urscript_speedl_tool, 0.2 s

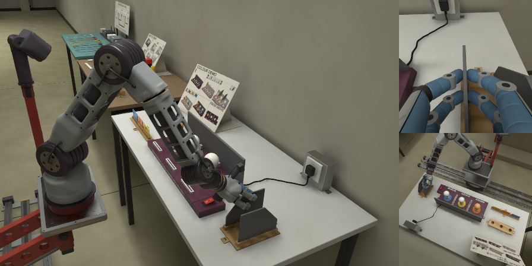R 181 698 881, 69 64 33, 44 0 -90, 1, tips 19 -9 147, 18 8 147, -18 9 147, -18 -8 147. Camera 807, 1 46 89, 100 -2 0

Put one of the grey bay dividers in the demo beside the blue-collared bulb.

speedl(in_tool([0.003, 0.000, -0.002, 0.00, 0.00, 0.00]), a=5)
rq_move(255)
set_thumb([-0.003, 0.066, -0.043])
set_index([0.000, -0.090, -0.066])
set_middle([0.000, -0.089, -0.066])
set_ring([0.000, 0.090, -0.066])
